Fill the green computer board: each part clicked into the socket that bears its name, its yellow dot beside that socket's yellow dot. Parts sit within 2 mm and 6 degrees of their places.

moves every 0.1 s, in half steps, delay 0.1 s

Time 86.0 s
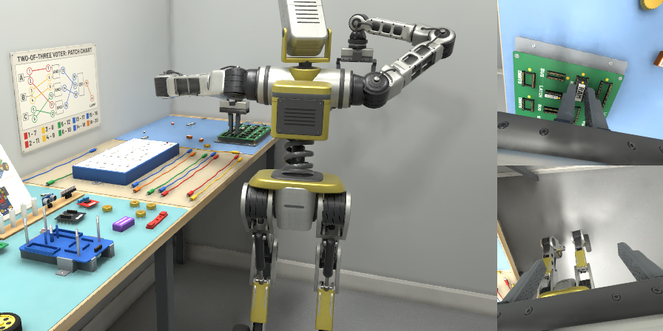C518 R599572719500600500599500484110e660530683 L489627749500600500405500532015e429575709

L500506500
L501508502
hold
hold
L500514500
L500522500
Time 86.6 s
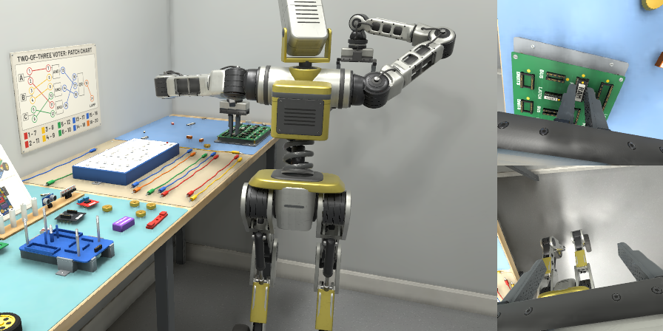C518 R599572719500600500599500484110e660530683 L489628749500600500405500532015e429575709

L500528500
L500534500
hold
hold
L498520501
L500508500
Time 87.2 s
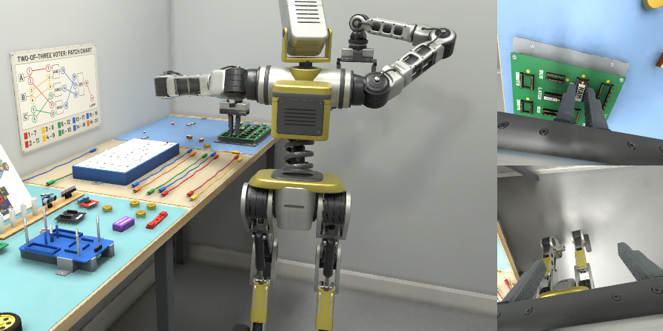C518 R599572718500600500599500484110e660530683 L489628749500600501405499532015e429575708

L500502500
L501498502
L501496502
hold
hold
L500500500500500500500
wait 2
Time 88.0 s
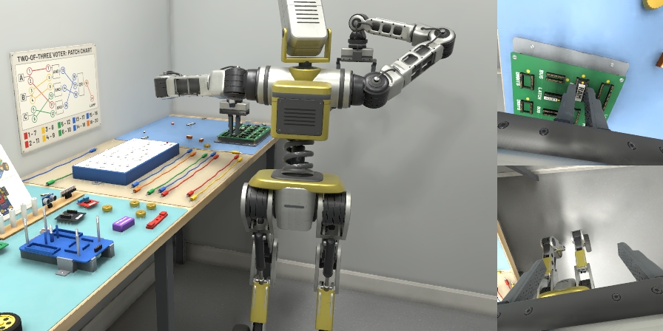C518 R599571719500600500599500484110e660530683 L489628749500600501405500532015e429575708

hold
L500500500500500500510
L500500500500500500507
hold
hold
L500494500
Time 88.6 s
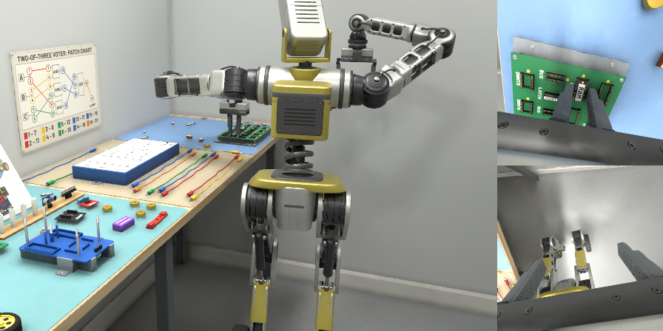C518 R599572719500600500599500484110e660530683 L489628749500600501405500532022e429575708

L500476500
L487462499498500501507
L457462491498502501500
L425472483
L396484476500502500500
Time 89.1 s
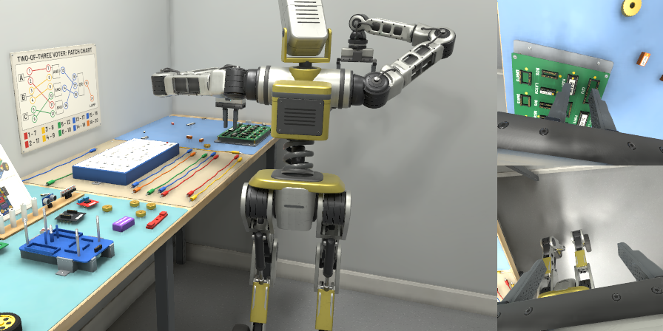C518 R599572719500600500599500484110e660530683 L482621748499600500405499532029e427573706

L386502473500504500500
L394520477500504500500
L418532481
L454536490500502500500
L483530496
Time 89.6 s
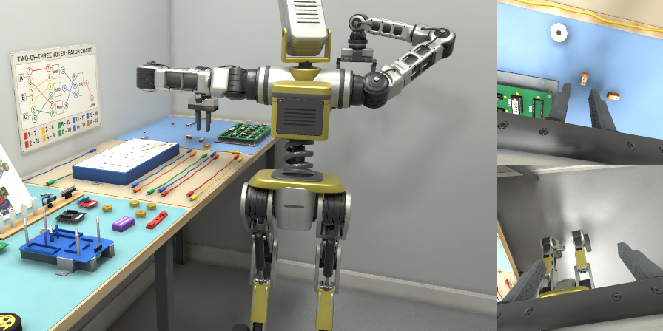C518 R599572719500600500599500484110e660530683 L457624742500600500406500535029e418564682

hold
L500504500
hold
hold
L502514499500498500492
L503524497500498500489
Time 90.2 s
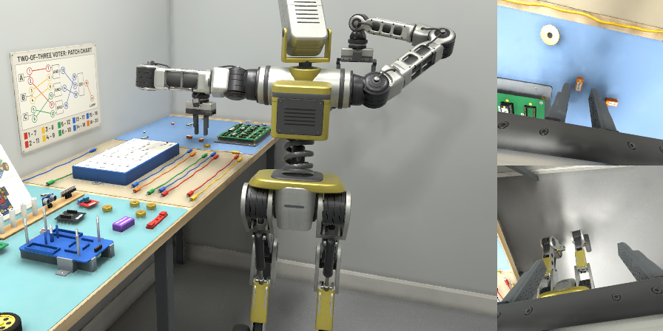C518 R599572719500600500599500484110e660530683 L456628742500600501406500535029e418563681

L503526497
L502520499
L500514500
L498508501
hold
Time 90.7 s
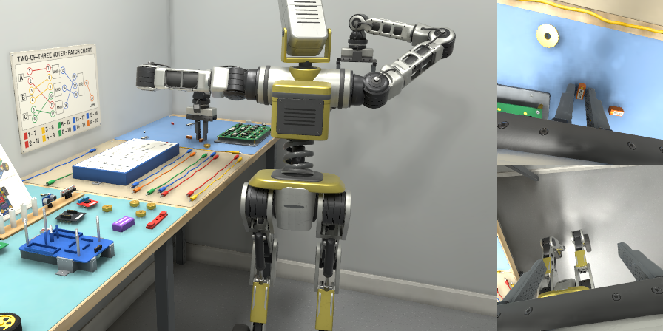C518 R599572719500600500599500484110e660530683 L456633741500600500406500534018e418564682

hold
L500500500500500500482
hold
hold
hold
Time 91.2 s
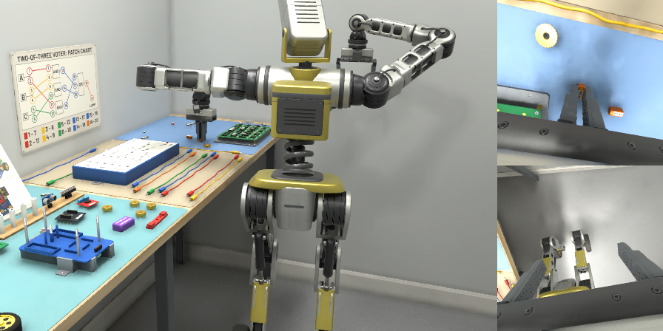C518 R599572719500600500599500484110e660530683 L456633741500600500406500534009e418564682

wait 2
L500480500
L503458501
L514442511
L530440528
L558456558
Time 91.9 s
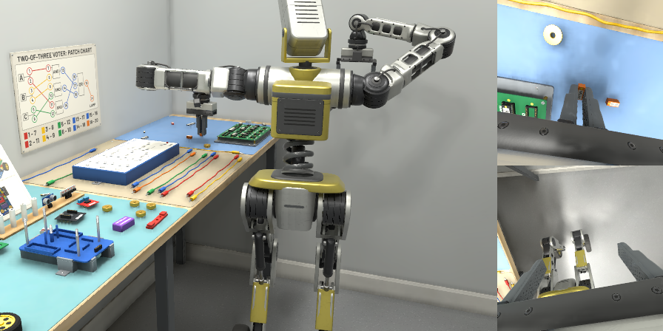C518 R599572719500600500599500484110e660530683 L457626742500600501406500534009e418564682

L582478582500498500500
L595492594e556542633
L599498596500498500500e568530625
L597500597
L595502594502498499500
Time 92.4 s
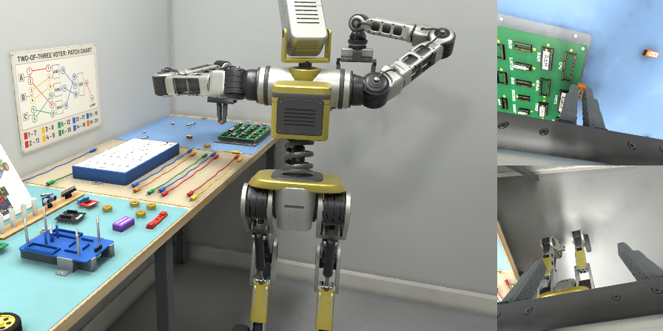C518 R599572719500600500599500484110e660530683 L478619763500600500406500533009e430573711

L590504587
L579508575
L550518550
L524524525
L506518508500498500500
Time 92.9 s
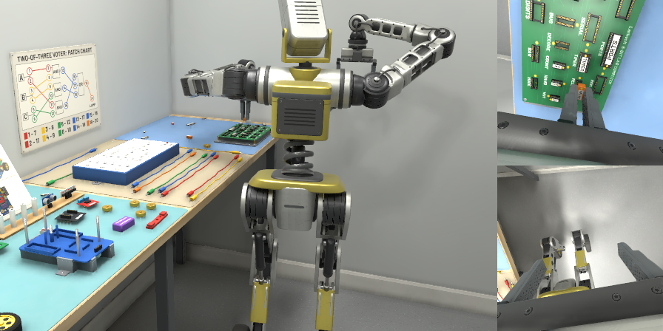C518 R599572719500600500599500484110e660530683 L500621783500600500405500532009e451577731

hold
L500502500500500500500
hold
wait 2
L499500498
hold
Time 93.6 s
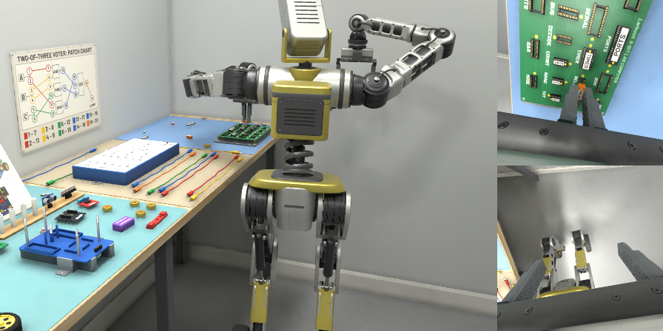C518 R599572719500600500599500484110e660530683 L501623784500600500405500532009e452578732

hold
hold
L498510501
L498518501
L498518501
L500512500
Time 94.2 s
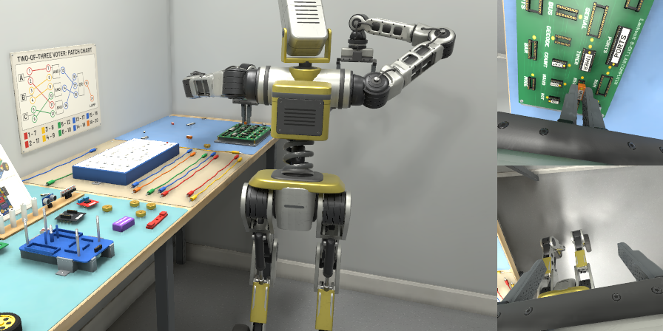C518 R599572719500600500599500484110e660530683 L500625784500600500405500532009e452578732

L500508500
L500508500
L500508500
L500508500
hold
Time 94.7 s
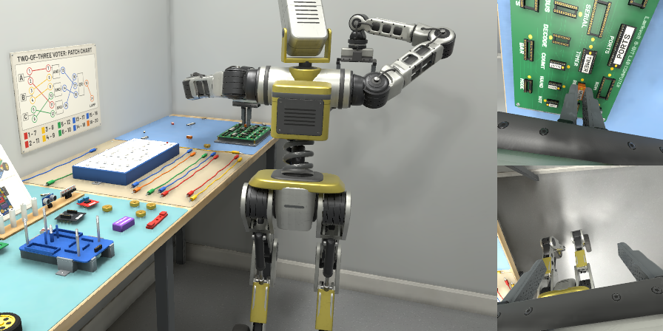C518 R599572719500600500599500484110e660530683 L500627784500600500405500532009e452579732

hold
L499518498
L499528498
L499538498
L499546498
L499546498
L499542498
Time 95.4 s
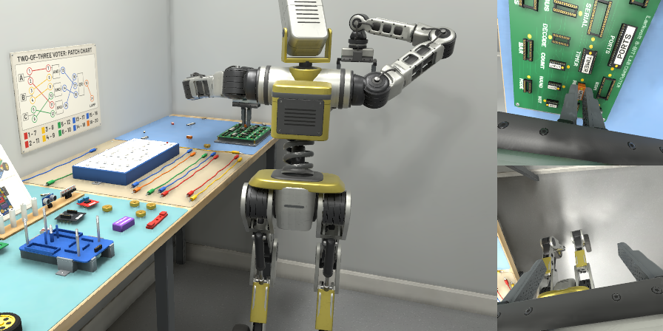C518 R599571718500600500599500484110e660530683 L500628785500600502405500531009e452580731

L499528498
L499512498
L499504498
L499498498
hold
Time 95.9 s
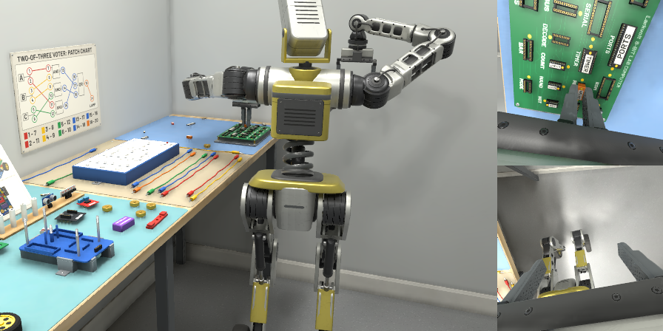C518 R599572719500600500599500484110e660530683 L500628785500600501405500532009e451580731

hold
L500498500498500501510
L500498500498500501507
hold
hold
L499490498
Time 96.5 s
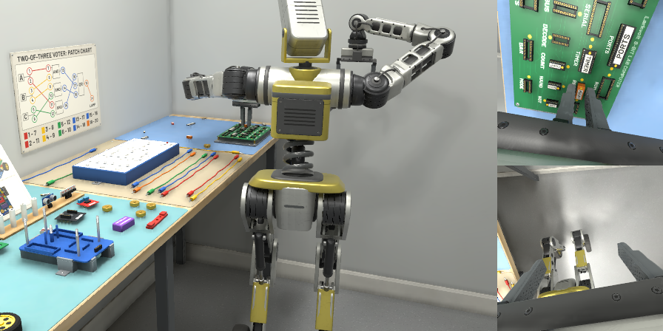C518 R599572719500600500599500484110e660530683 L500627785500600501405500532016e452579731

L499474498
L477464493500496500513
L441464484500488500500
L404470474500482500500
L383476468500478500500
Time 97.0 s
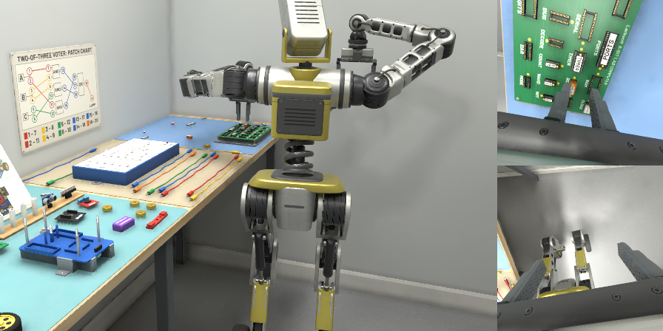C518 R599572719500600500599500484110e660530683 L495621783500600500404500528029e447577729

L373484464500476500500
L370490463500476500500
L368492464498478501500
L369494465498476501500
L371494465500476500500
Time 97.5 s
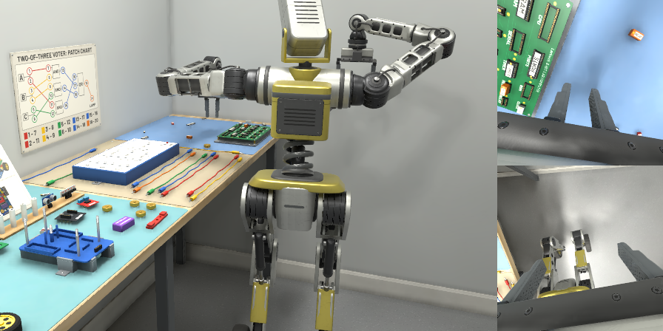C518 R599572719500600500599500484110e660530683 L461617774500600501400500507029e429572710

L370496463500476500500
L368496464500476500500
L369496465500476500500
L369498465500476500500
L371498465498476501500
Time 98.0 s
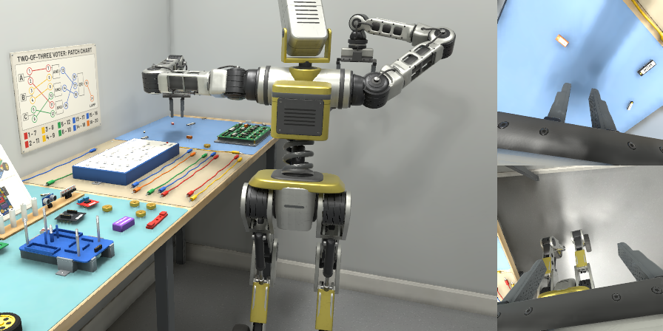C518 R599572719500600500599500484110e660530683 L429615765500600501401500487029e421567692

L376500465498478501500
L383500466501480502500
L406500474501484502500
L436500482501488502500
L466500493
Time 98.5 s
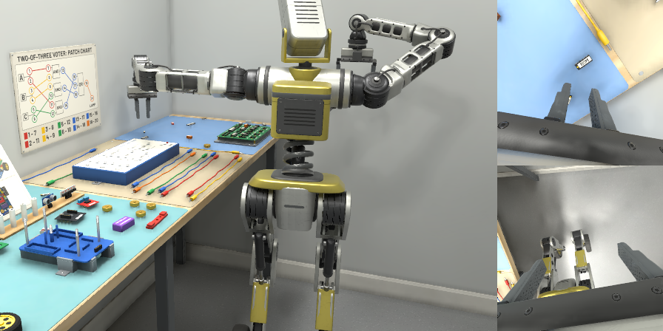C518 R599572719500600500599500484110e660530683 L394615755501600500406501466029e419566688

L486500497
hold
hold
hold
B504500498
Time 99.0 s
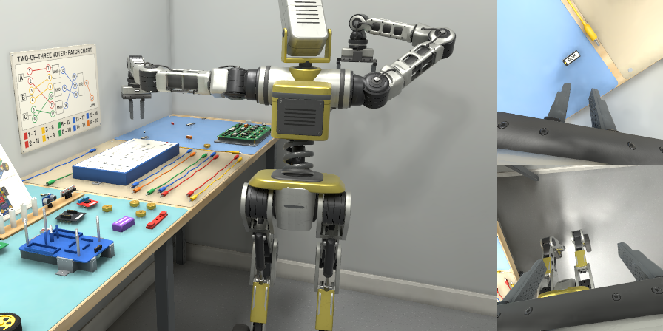C518 R599572719500600500599500484110e660530683 L390616754498600501406498465029e419566688

B515500492
B530500484
B544499476
L505506511 B554498471
B558498470
